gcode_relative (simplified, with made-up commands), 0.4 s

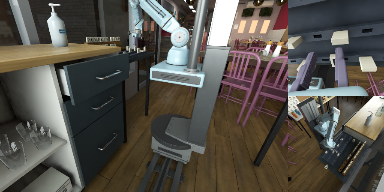R 522 -247 889, 10 10 -99, 14 -99 -9, 37. Base. Camera -127 988 982, 37 -83 -42, -91 -42 3

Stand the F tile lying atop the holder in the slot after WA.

G91 G1 X-36.6 Y-5.8 Z-23.4 A-6.2 B14.7 C-3.0 S36.8
